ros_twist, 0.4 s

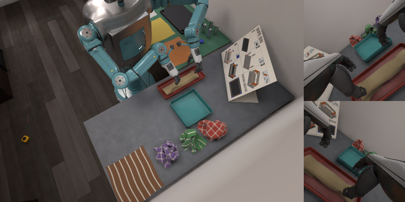R 492 54 884, 2 15 -99, 99 -16 0, 62, tips 15 8 125, 21 85 125, 4 86 125. L 515 201 886, -2 -10 -99, -99 14 1, 64, tips 15 -7 124, 21 -86 126, 4 -87 125. Base. Camera 889 -411 1781, -36 25 -90, 64 76 -5

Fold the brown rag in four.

right_twist: {linear: {x: 0.000, y: 0.000, z: 0.000}, angular: {x: 0.00, y: 0.00, z: 0.00}}
right_gripper: {position: 0.062}
right_thumb: {thumb_x: 0.000, thumb_y: 0.000, thumb_z: 0.000}
right_index: {index_x: 0.000, index_y: 0.000, index_z: 0.000}
right_middle: {middle_x: 0.000, middle_y: 0.000, middle_z: 0.000}
left_twist: {linear: {x: 0.000, y: 0.000, z: 0.000}, angular: {x: 0.00, y: 0.00, z: 0.00}}
left_gripper: {position: 0.065}
left_thumb: {thumb_x: 0.000, thumb_y: 0.000, thumb_z: 0.000}
left_index: {index_x: 0.000, index_y: 0.000, index_z: 0.000}
left_middle: {middle_x: 0.000, middle_y: 0.000, middle_z: 0.000}
cmd_vel: {linear: {x: 0.066, y: -0.096}, angular: {z: -0.065}}
